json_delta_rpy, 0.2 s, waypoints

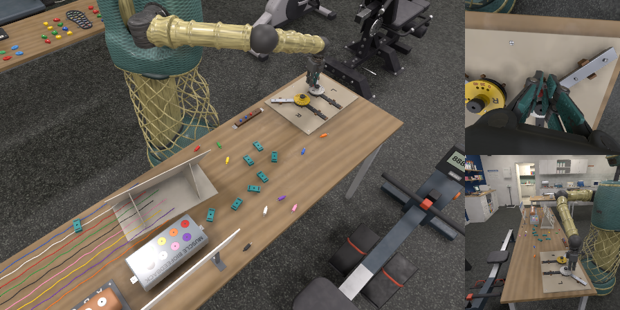R 754 253 58, 0 1 -100, 61 79 0, 10. Base. Camera 948 -1230 1232, -25 56 -79, 91 42 0

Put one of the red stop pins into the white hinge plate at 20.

{"arm": {"position": {"x": -0.1, "y": 0.4, "z": -4.8}, "rotation": {"roll": -0.4, "pitch": -0.3, "yaw": -0.5}, "grip": 0.00}}
